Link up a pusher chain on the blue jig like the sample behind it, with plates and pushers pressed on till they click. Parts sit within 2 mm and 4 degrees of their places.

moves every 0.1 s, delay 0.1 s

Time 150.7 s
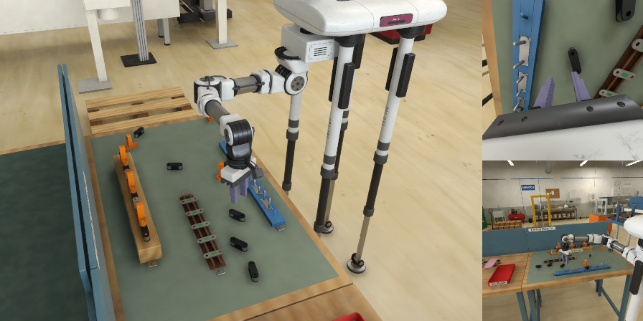C534 R496706498501600501441501419034e472657583

R498506489
hold
hold
hold
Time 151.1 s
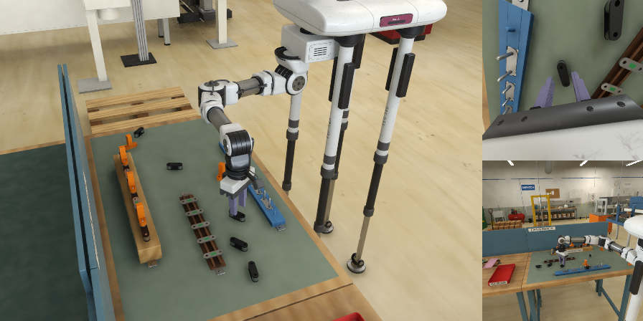C534 R495708494500600500444500417034e474658581

hold
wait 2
R499509499500499500500
R498518499500498500500
R499520499500498500500
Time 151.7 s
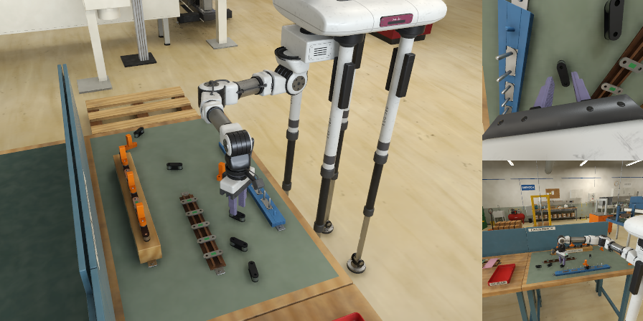C534 R495710494500600500444500417034e474659581

R499516499
R500509500
hold
R500500500
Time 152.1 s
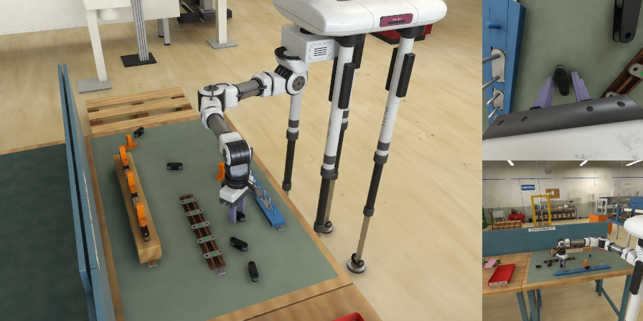C534 R495716494500600500445500416034e474661581

R500500500500500500466
hold
hold
hold
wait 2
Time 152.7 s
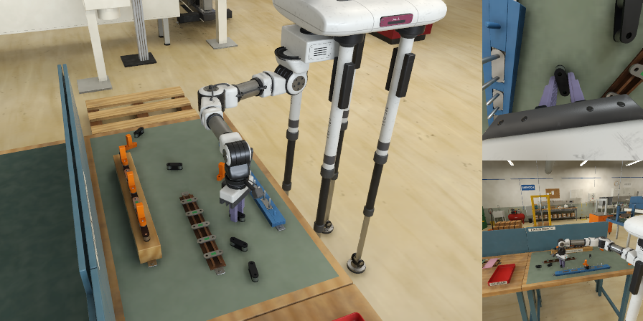C534 R495716494500600500445500416018e474662581

hold
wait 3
R502490506500502500500
R505480515500505500500
R509472530500512500500
